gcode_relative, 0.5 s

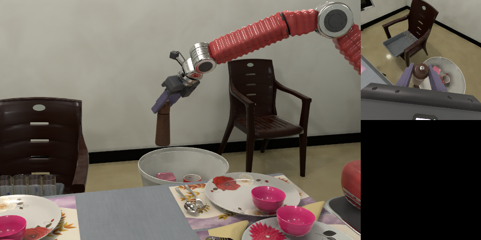R 733 -390 976, 36 -57 -74, -85 -52 -1, 47. Camera 1069 1031 1378, -26 -92 -29, -96 27 3

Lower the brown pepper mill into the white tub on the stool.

G91 G1 X-85.0 Y-82.6 Z-22.8 A0.4 B0.0 C-10.3 S37.1
